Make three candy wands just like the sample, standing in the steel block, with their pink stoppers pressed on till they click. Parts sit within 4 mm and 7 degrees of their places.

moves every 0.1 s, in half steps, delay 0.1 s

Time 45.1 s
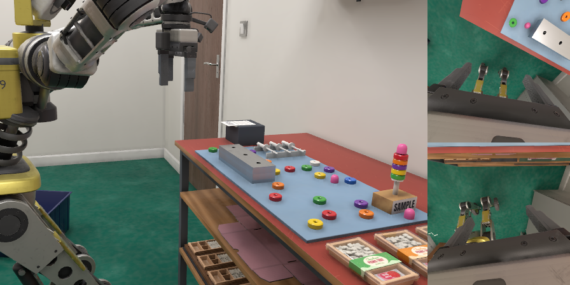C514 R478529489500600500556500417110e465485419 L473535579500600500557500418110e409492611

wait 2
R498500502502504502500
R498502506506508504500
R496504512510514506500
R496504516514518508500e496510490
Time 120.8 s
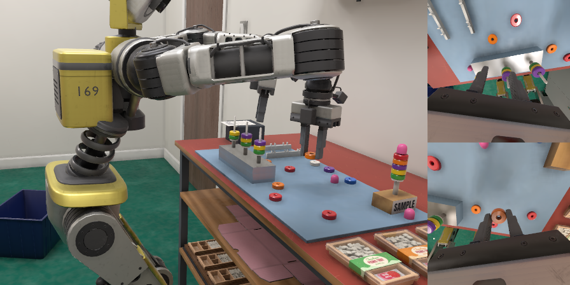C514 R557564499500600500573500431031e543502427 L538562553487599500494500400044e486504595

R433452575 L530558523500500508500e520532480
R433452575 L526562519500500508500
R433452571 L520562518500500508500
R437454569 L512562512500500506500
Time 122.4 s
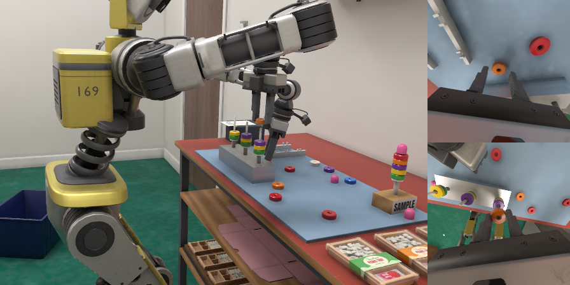C514 R534555523500600500573501431031e545494452 L544590558477597501494500400044e492522586

R500518500 L500518500
R500528500 L502510500
R500544500 L500504500
R500544500
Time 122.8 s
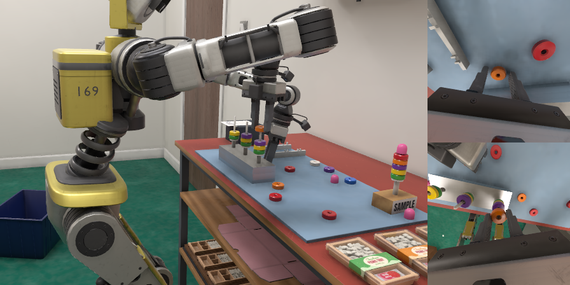C514 R534561523500600500573500432031e546497452 L544593558477597501494500400044e493523586

R500530500
R500514500
hold
hold
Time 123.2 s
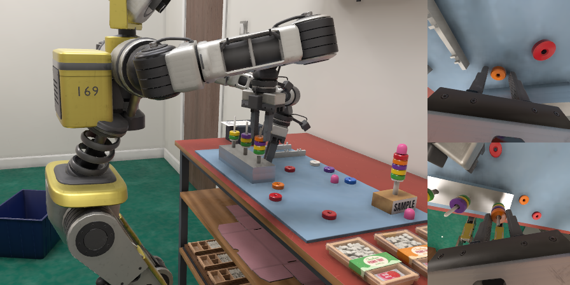C514 R534566523500600500573500431031e547499453 L544593558477597501494500400044e493523586

R500500500500500500513 L500500500500500500480
hold
hold
hold
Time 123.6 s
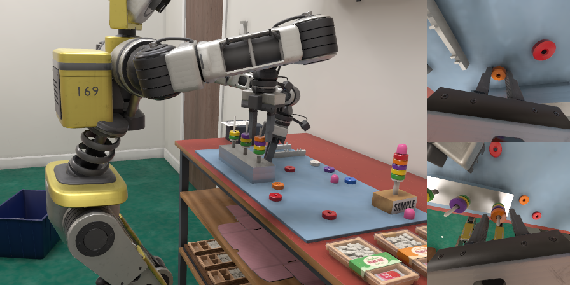C514 R534566523500600500573500431044e547499453 L544593558477597501494500400029e493523586

R500496500 L500498500
R500478500e496482500 L500482500e502482504
R500458496 L500464500
R502438484 L498444498
R505436468498500500500 L496432496
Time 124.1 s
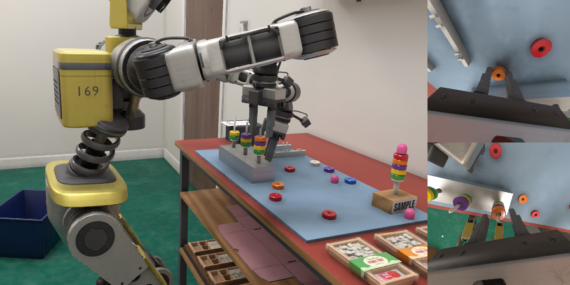C514 R534560522500600500573500432044e546494450 L544588558477597501494500400029e492519587

R511474444 L494424492
R515520424 L490422488
R514554420 L486422482500500500500e490452508
R513568428e493532430 L480426476
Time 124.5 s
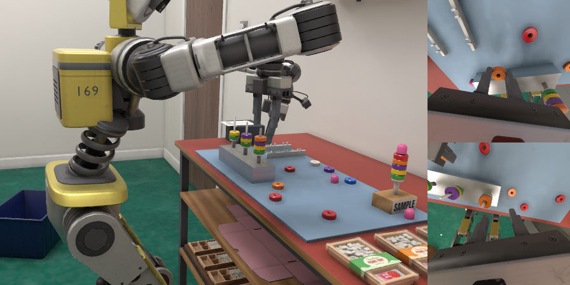C514 R536557509500600500573500431044e544497436 L542571556478597501494500400029e491510589

R511574432 L471432471
R511574434 L465438465
R511572436 L463444461
R511566440 L465450461
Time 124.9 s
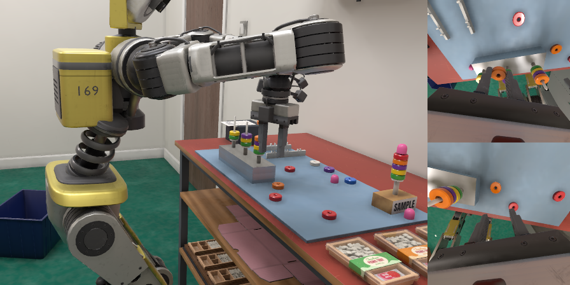C514 R539573494500600500573500432044e542505422 L536557549478598502494500400029e489502590

R509552452 L471460469
R507536466 L480472476
R504520482 L490486488
hold
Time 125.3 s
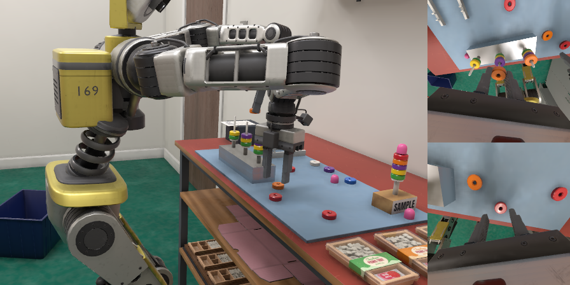C514 R540583485500600500573500432044e539510415 L530549543478598502494500400029e489499589

hold
hold
R500522502 L488504500
R500542502500502500500 L476510502
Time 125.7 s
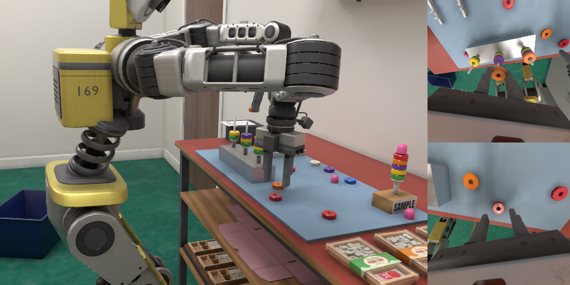C514 R541585485500600500573500432044e539511416 L529549542478597501494500400029e488499590

R500542500e506510510 L478520502
R500530500 L486526502
R502522500 L494526500
R500516500 L498524500
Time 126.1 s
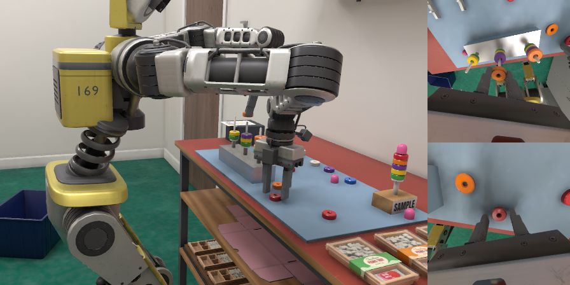C514 R541592485500600500572500431044e540513418 L526554543478597501494500400029e487501593

L500520500
L500522500
L500534500
L500546500e502518502
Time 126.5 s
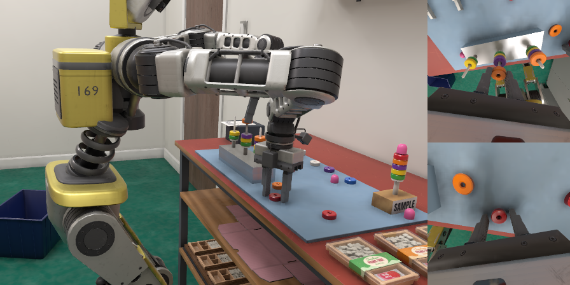C514 R541593485500600500572500431044e540513418 L526560543477597501494500400029e488504593

L500538500e502512500
L500522500
L500508500
hold
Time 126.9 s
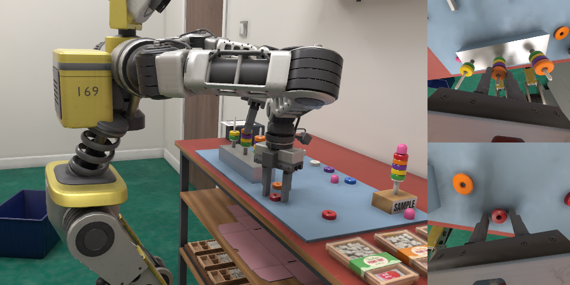C514 R541593485500600500572500431044e540513418 L526565543478597501494500400029e488506593

hold
R500500500500500500480 L500500500500500500515
hold
hold
hold
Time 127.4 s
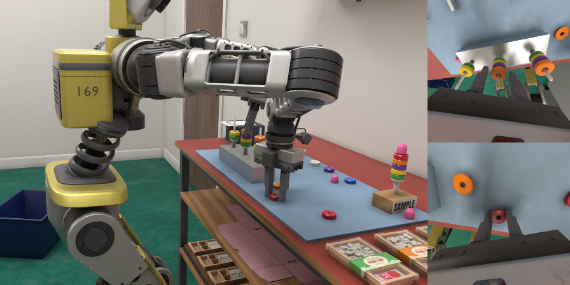C514 R541593485500600500572500431030e540513418 L526565543478597501494500400044e488506593

R500498500 L504498500
R500478500 L514488500500500496500
R500456502 L528480501500500492500
R500432508 L558496501500500482500
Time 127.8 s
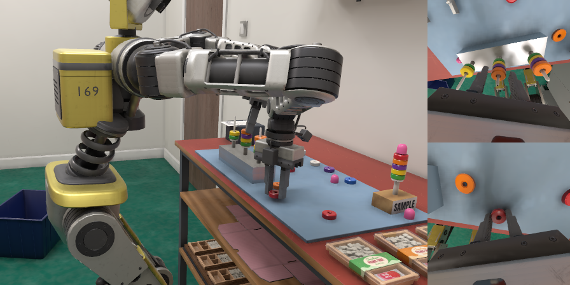C514 R541589485500600500572500431030e540512417 L529563543480598501494500400044e488505592

R498416516e498460506 L588518502497500474500
R497408532 L602532502497500470500
R493410546 L606536504497500468500
R491420560 L608540504497500466500e517522472
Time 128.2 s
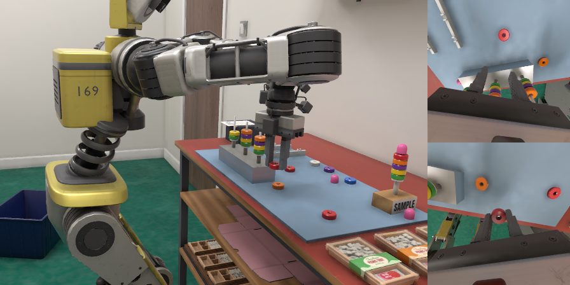C514 R540570492500600500572500431030e541503421 L549569543500600500494500400044e492509587

R489432572 L610540504499500464500
R488442582 L608538502499500464500
R486448588500498500500 L608536502497500466500
R486454588e508464588 L604536504497500468500
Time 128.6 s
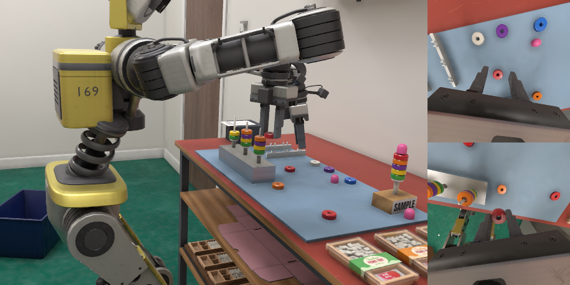C514 R537556509500600499573499431030e544495438 L573577544525597498494500400044e496516579

R488460582 L596534504497500468500
R491468564 L576526503499500474500
R493476546 L556518501500500480500
R496488524 L532510499
